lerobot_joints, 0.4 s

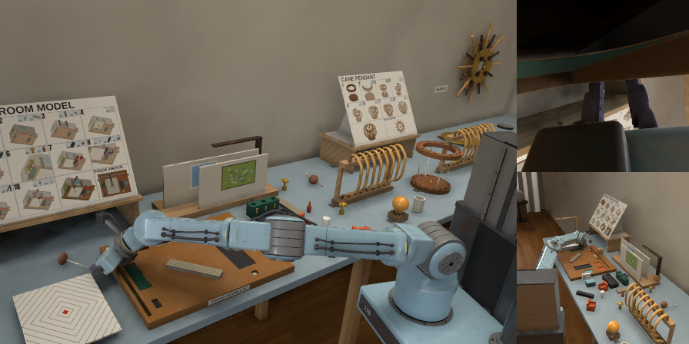R joints 0 79 -60 42 -96 -37 -10, 873 -258 7, 68 -33 -65, 43 90 0, 21. Torso joints 369. Base. Camera 794 753 702, -29 -87 -40, -96 29 7
{"j1.pos": -0.1, "j2.pos": 78.6, "j3.pos": -60.2, "j4.pos": 41.8, "j5.pos": -95.8, "j6.pos": -37.1, "j7.pos": -9.9, "grip.pos": 29, "t1.pos": 369.4, "forward.pos": 0.0, "left.pos": 0.0, "turn_left.pos": 0.0}

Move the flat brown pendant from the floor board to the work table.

{"j1.pos": 2.9, "j2.pos": 82.0, "j3.pos": -62.5, "j4.pos": 33.4, "j5.pos": -98.1, "j6.pos": -38.9, "j7.pos": -2.3, "grip.pos": 29, "t1.pos": 369.4, "forward.pos": -0.2, "left.pos": 0.0, "turn_left.pos": 0.0}
